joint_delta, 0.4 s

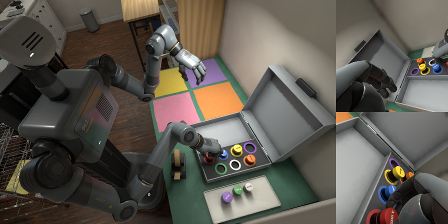R joints 27 13 -46 104 -3 -89 40, 548 -6 847, 4 -17 -99, 98 20 0, 26, tips 17 26 123, 25 68 124, 6 68 124, -13 42 57. L joints 19 17 16 144 41 -115 0, 461 257 1059, 16 -7 -98, -89 42 -17, 48, tips 16 -15 123, 26 -79 125, 6 -80 125, -15 -79 121. Torso joints 621. Base. Camera 495 -309 1599, -18 57 -80, 98 13 -13

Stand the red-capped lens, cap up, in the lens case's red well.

R490502493488493520506485t500511497i500495499m500495499r500501500 L500500500500500500500501t500500500i500501500m500501500r500501500
